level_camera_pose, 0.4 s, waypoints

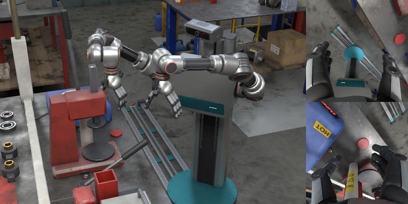R -193 924 1758, -3 100 -7, 93 1 -38, 75, tips 0 -48 145, 23 45 147, 0 45 147, -23 45 147. L 39 890 1637, 0 100 0, -90 0 43, 126, tips 0 76 145, 23 -74 147, 0 -74 147, -23 -74 147. Base. Camera 1074, 0 46 89, 100 0 0
R452731690497600493593501462075t500500500i500500500m500500500r500500500 L510722659500600500410500543126t500500500i500500500m500500500r500500500 B500500500

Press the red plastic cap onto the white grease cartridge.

R457751683497600491593500464075t500501500i500501500m500501500r500501500
